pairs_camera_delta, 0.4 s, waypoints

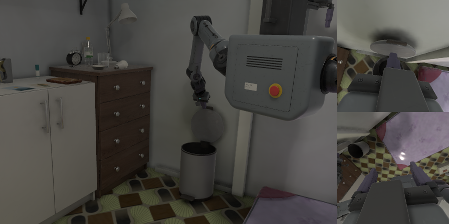R 647 -386 1302, -4 97 24, 65 21 -73, 94. L 228 -37 1878, 28 60 75, 88 15 -45, 0. Base. Camera 984, 4 -97 -24

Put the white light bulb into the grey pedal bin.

R: position x=+0 y=+0 z=+0 | L: position x=-59 y=-66 z=-8 rotation rx=-10.9 ry=+1.0 rz=+7.3 grip=+40 | base forward=+0 left=+0 turn_left=+0.0
